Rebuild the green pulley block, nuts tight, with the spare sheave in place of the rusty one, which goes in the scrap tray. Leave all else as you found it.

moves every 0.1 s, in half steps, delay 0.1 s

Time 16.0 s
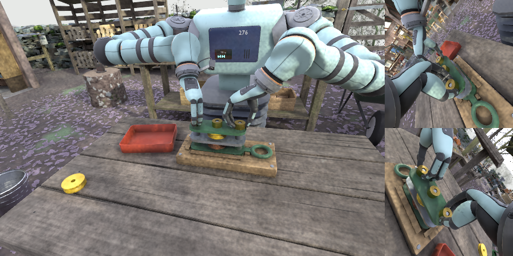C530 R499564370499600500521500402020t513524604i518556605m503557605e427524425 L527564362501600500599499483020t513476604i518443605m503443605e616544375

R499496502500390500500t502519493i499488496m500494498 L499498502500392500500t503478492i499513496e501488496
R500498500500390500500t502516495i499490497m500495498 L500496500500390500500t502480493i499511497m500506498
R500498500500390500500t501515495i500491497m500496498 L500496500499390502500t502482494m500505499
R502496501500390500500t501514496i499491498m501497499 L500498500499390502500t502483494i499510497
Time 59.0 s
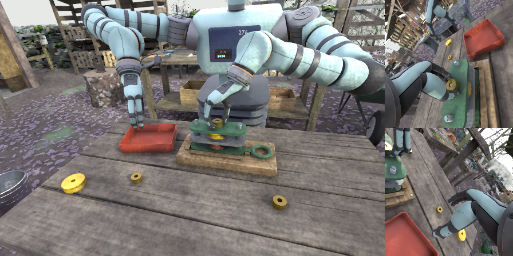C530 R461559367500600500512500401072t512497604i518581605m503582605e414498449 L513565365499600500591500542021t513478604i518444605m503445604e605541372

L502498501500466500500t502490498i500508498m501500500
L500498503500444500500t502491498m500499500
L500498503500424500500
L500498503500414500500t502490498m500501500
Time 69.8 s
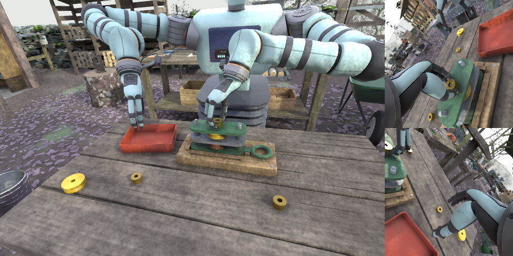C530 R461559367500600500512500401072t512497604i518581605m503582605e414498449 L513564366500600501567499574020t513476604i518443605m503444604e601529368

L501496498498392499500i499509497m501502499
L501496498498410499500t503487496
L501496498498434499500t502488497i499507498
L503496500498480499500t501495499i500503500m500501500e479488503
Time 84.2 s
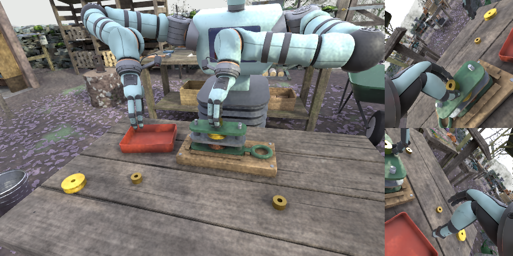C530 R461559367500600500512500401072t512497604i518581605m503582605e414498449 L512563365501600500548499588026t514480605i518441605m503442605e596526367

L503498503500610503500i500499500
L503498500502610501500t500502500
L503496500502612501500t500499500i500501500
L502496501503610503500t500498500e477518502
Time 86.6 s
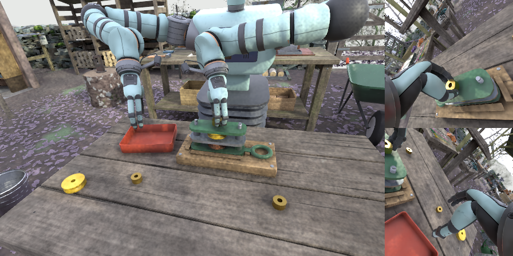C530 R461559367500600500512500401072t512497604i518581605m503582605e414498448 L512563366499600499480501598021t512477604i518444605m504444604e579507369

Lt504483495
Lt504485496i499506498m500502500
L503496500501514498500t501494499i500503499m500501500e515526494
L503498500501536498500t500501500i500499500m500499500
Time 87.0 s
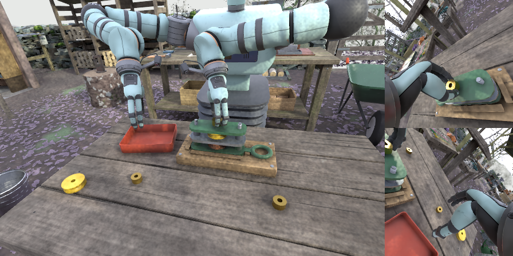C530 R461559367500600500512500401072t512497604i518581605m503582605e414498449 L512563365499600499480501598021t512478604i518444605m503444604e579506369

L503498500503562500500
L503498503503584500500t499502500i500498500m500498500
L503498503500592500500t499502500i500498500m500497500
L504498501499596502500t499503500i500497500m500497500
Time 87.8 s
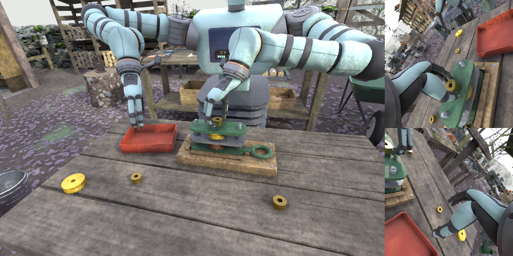C530 R461559367500600500512500401072t512497604i518581605m503582605e414498449 L513563366501600499582499557030t512482605i518440605m503440605e604531369

L503498500500580503500t500498500i500502500m500502500
L502496501500556503500t500492499i500507499m500503499
L500496503502516501500t502481495i499514496m500507498
L502496501502476501500t502474490i499518494m500509497
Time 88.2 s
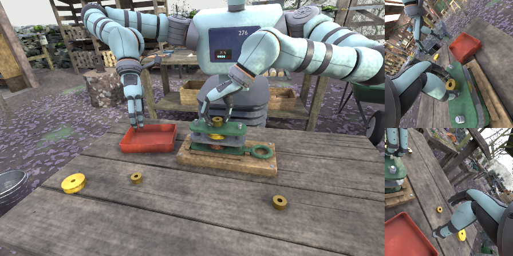C530 R461559367500600500512500401072t512497604i518581605m503582605e414498449 L513563365500600499600500502024t513479604i518442606m503442605e608534370

L502496501500442500500t502475491i499516495m500507498e501494498
L502496501500418500500t502477492
L500496500500406500500t502479493i499515495
L500496500500404500500t502483494i499513496m501505498
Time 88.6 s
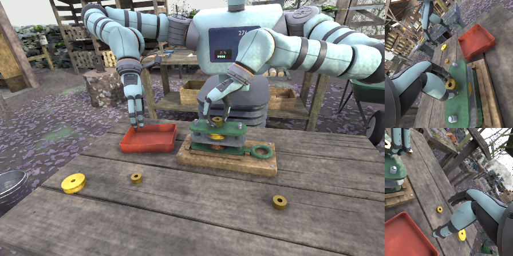C530 R461559367500600500512500401072t512497604i518581605m503582605e414498449 L513563366500600500592500539020t513476604i518443605m503444605e607532369

L500496500502404501500t502486496i499510497m501504499
L500498500502404501500t501488497i499508498m501503499
L500496500500404500500t501489497m500502499
L500496500500404500500t501490497i500506498
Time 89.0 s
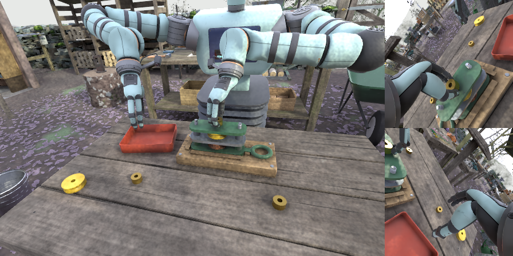C530 R461559367500600500512500401072t512497604i518581605m503582605e414498449 L513563366500600501542500591021t512478604i518444605m504444605e595523367

L503496500500420500500i500506499m500501500
L503496500498444499500t502491498i500504499
L503496500500484500500t501496500i499502500e483492504
L504496501503526500500t501500500i499499500m500500499
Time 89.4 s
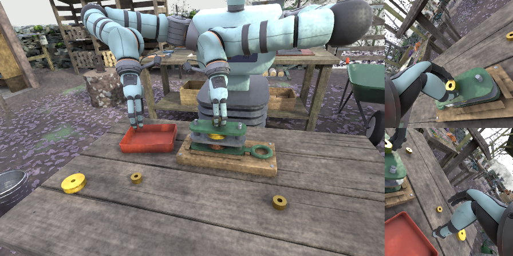C530 R461559367500600500512500401072t512497604i518581605m503582605e414498449 L512563365500600499485501599022t511479604i518445605m503444605e580508368

L504498501503564500500t501500500i500498500m500499500
L503500503502590501500t500501500i500498500m500498500
L503498503500602500500t499501500i500497500m500497500
L503498503500606500500t499503500i500496500m500496500
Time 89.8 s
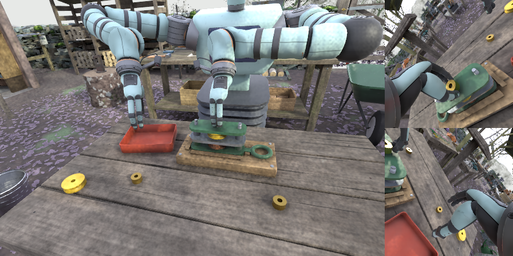C530 R461559367500600500512500401072t512497604i518581605m503582605e414498448 L512563365500600500527500596025t512481605i518442605m503443605e591520367

L503498503502606501500i500497500m500498500
L503498503500606503500m500498500e555546515
L503496503500606503500t501501500
L503496503502608501500
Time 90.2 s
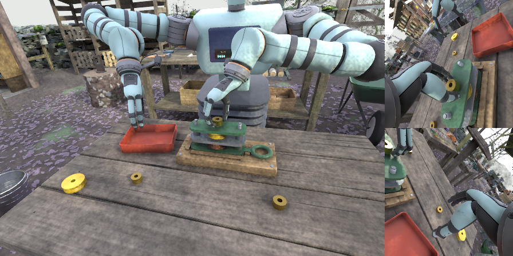C530 R461559367500600500512500401072t512497604i518581605m503582605e414498449 L513563366501600500588499548031t512483605i518439605m503440605e606532369

L503496500502606501500e485520503
L500496500503604503500t501497500i500502500m500501501
L499496502502604501500t500496500m500500501
L502496501499604502500t501489498i500506499m500502500
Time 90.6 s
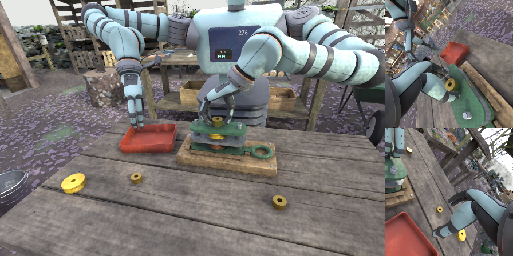C530 R461559367500600500512500401072t512497604i518581605m503582605e414498449 L513563365501600500595499469031t513483605i518439605m503439605e603536370

L502496504500588503500t500496500i500504500m500503500
L502496504502562501500t500496499i500503499m500502499
L503496503500518500500t500489497i500508498m500504499
L502496501498472499500t501478492i499513496m500506498
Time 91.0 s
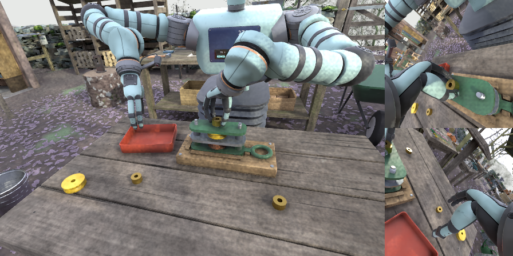C530 R461559367500600500512500401072t512497604i518581605m503582605e414498449 L513563365499600501557501418024t513478605i518442605m503442605e591533369

L502498501498434499500t502475490i499515495m500507497
L502498501500410500500t502475490i499516495m500508497e561520505
L502496501500400500500t502476491
L499496502500396500500
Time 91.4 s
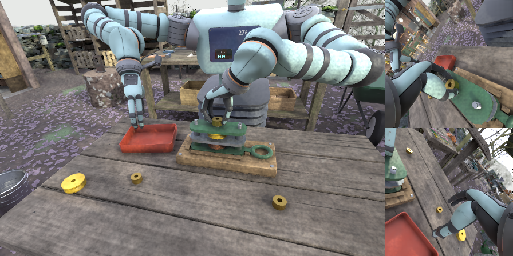C530 R461559367500600500512500401072t512497604i518581605m503582605e414498449 L513563365501600500586499449020t513475604i518443605m503443604e600535369

L499498502499396502500e534488503
L500498500499396502500
L500498500502396501500t502477491i499515495m501506498
L498498499502396501500t501478492i499514496
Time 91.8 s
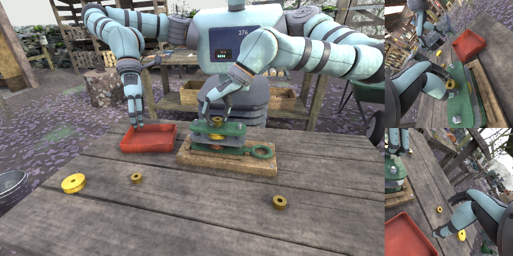C530 R461558367500600500512500401072t512497604i518581605m503582605e414498449 L513563366501600500597499525020t513476604i518443605m503444604e608532369

L500496497500396500500t501479493
L501496498500394500500
L500496500500394500500t501480493i499513496m500505499
L501496498498396499500i499512496
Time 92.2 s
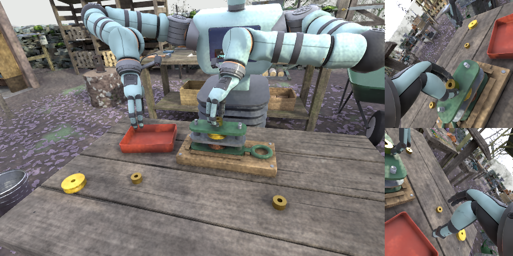C530 R461559367500600500512500401072t512497604i518581605m503582605e414498448 L513563366500600501550499587020t513476604i518444605m504444604e597523367

L503494497498414499500t501481494i499511497m500504499
L504494498498438499500i499510497
L504494498500464500500t501482494e468474507
L504494498500486500500i499509498
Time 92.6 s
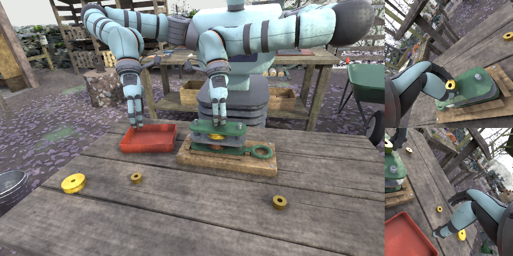C530 R461559367500600500512500401072t512497604i518581605m503582605e414498448 L512563365500600500488500599020t513477604i518444605m503444605e581508368

Lt501483495m501503499
hold
hold
L503490500t502483495i499508498
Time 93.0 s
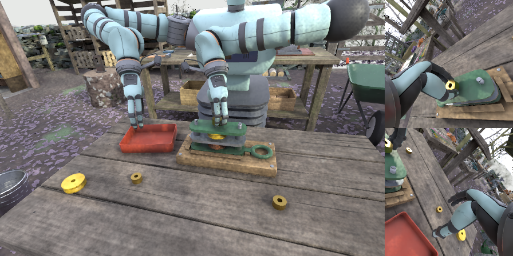C530 R461559367500600500512500401072t512497604i518581605m503582605e414498448 L512563365499600499482501598021t513477604i518444605m504444605e579507369

L504480498t502484495i499507498m500502499
L513476490501504498500
L525476479501510498500i500507498
R510490501 L543482465503516500500t501488497i500507498
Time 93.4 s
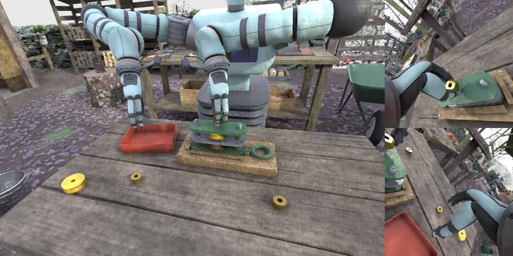C530 R461559367500600500512500401072t512497604i518581605m503582605e414498448 L513560364500600499483501599021t513476604i517443605m504443605e581505368

R520482501500504500500 L555486450502522501500t501487496i500509497m500504499e584544490
R543480502500510500500 L567492439500528500500t501484495i499511497m500505499
R565484500500514500500 L574496434500530500500t502481494i499513496m500506498
R585490499500518500500 L575498433500530500500t502480493
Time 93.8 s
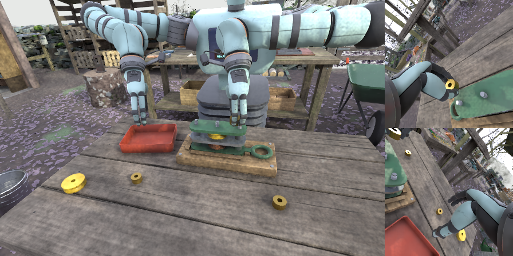C530 R465556367500600500509500400072t512497604i518581605m503582605e416496446 L524557353500600500500500600021t513476604i518443605m503443605e599513367

R598494499500522500500 L574498431498530499500m501507498
R605496500500524500500 L574496431498530499500t502481493
R605498500500524500500 L574496431499532502500
R605498500500524500500 L572498433499532502500
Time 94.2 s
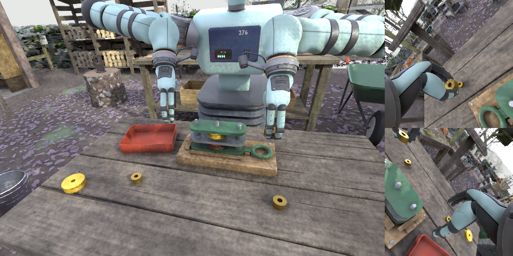C530 R486555366500600500493500400072t512497604i518581605m503582605e426494430 L540557338500600501523499597020t513475604i518443605m503443605e620520371

R605500500500522500500e597476425 L572500433498530499500
R588510501498520499500 L570514436498528499500
R567520502498516499500 L563532441498528499500
R537532500 L545558457498522499500
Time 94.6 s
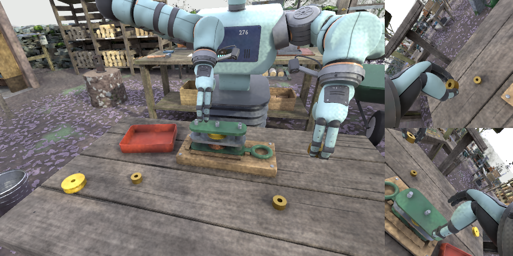C530 R508557366499600500476500403072t512497604i518581605m503582605e446489413 L556559322500600501544500590020t513475604i518443605m504442605e633524377

R510542501500502500500t500503500i500497500m500498500 L526580475498514499500
R497538503t500504500m500499500 L509588489t502482494m500507497
R496528505t500510501i500493501m500496500 L501586498
R499514504498500499500t500501500i500498500m500499500 L499574504
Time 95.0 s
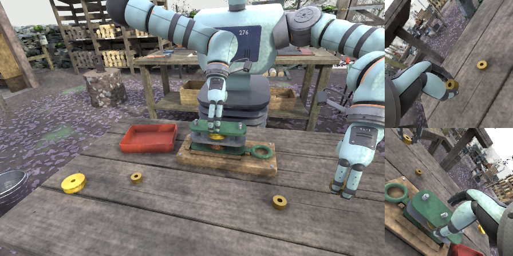C530 R513565365499600500472500404068t513499604i518579605m503581605e453494408 L564576314500600500555500584020t513475604i518443605m504442605e635532380

R500502503i500500501m500498500 L498558506
Ri500502500 L499538504499500502500t502484495i499511497m501505498
L499520504t501490497i499507498m501503499
R497498503 L499508502t501496499i500503499m500502499
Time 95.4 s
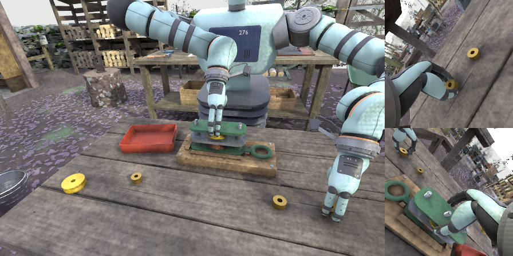C530 R513567365500600500472499404065t512501604i518578606m503579605e453496408 L564590315500600500555500584020t513476604i518443605m503443605e634540381

L499502502t500500499i500499500m499500500
Lt500501500m500499500
Lt500501500i500498500m500498500
Lt500501500i500498500m500497500
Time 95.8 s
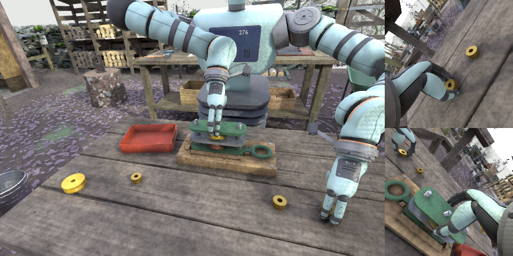C530 R513567365500600500472499404065t512500604i518578606m503578605e452496408 L564591315500600500555500584023t513478604i518442605m503442605e634541381

Lt500504500i500495500m500495500
Lt500507500i500494500m500495500
Lt500508500i500493500m500498500
Lt500508500
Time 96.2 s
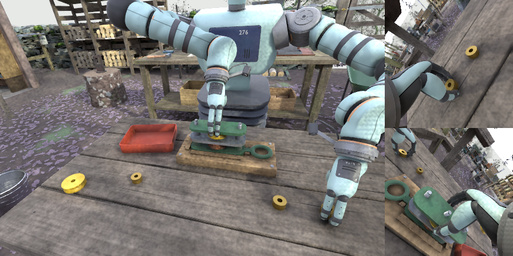C530 R513567365500600500472500404065t512500604i518578606m503578605e452496408 L564591315500600500554500584030t513480604i518439605m503437605e634541381

Li499496500
Lt500504501
R497496503 Lt500501500m501499500
Lt500492500i500504500m501501500
